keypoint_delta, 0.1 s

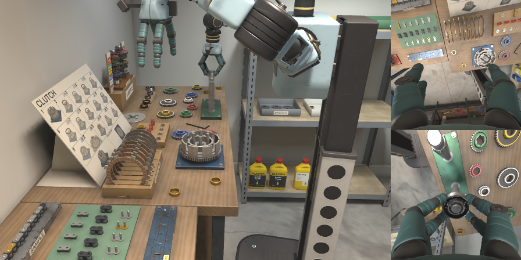R 72 394 1479, -1 100 1, -96 -1 28, 30, tips 20 -22 129, 19 24 130, -19 24 130, -19 -23 130. L -90 174 806, 0 100 0, 22 0 98, 112, tips 19 66 131, 19 -66 131, -19 -66 131, -19 66 131. Base. Camera 561, 0 42 91, 100 0 0

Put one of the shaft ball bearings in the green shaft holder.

R500506500486500505514501497t498536480i502447455m502447455r502552457 L500500500 B500500500
